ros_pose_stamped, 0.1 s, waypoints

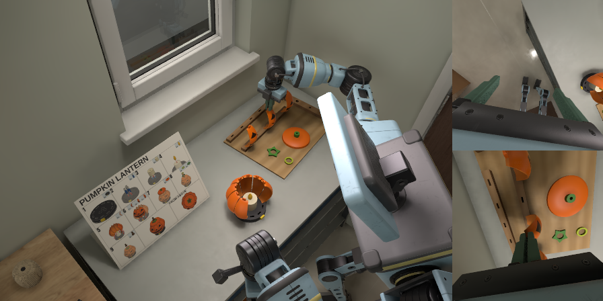R 337 -635 150, 4 -3 -100, -74 67 -5, 4. L 494 179 307, 0 0 -100, 0 -100 0, 110. Base. Camera 574 527 1262, -3 -64 -77, -100 5 -1
right_pose: {position: {x: 0.3371, y: -0.6348, z: 0.1503}, orientation: {x: -0.403, y: 0.915, z: -0.020, w: 0.012}}
right_gripper: {position: 0.0037}
left_pose: {position: {x: 0.4943, y: 0.1792, z: 0.3073}, orientation: {x: 1.000, y: 0.000, z: 0.000, w: 0.000}}
left_gripper: {position: 0.1100}
base: {forward: 0.0000, left: 0.0000, turn_left: 0.000}

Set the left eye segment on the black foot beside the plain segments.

right_pose: {position: {x: 0.3370, y: -0.6347, z: 0.1537}, orientation: {x: -0.402, y: 0.916, z: -0.023, w: 0.009}}
right_gripper: {position: 0.0000}
left_pose: {position: {x: 0.4942, y: 0.1791, z: 0.3074}, orientation: {x: 1.000, y: 0.000, z: 0.000, w: 0.000}}
base: {forward: 0.0000, left: -0.0001, turn_left: 0.000}
